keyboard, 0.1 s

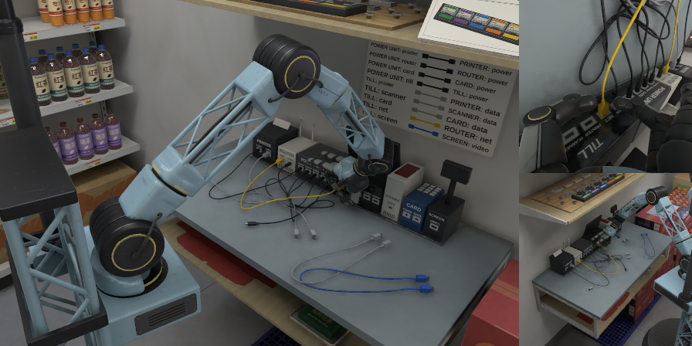R 273 799 1323, -30 76 58, -53 -63 57, 25, tips 0 -26 158, 30 123 158, 0 23 160, -30 124 158. Base. Camera 851, 1 49 87, 100 -2 0

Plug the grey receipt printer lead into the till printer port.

> d1 r8 s6 k2 l1 x1
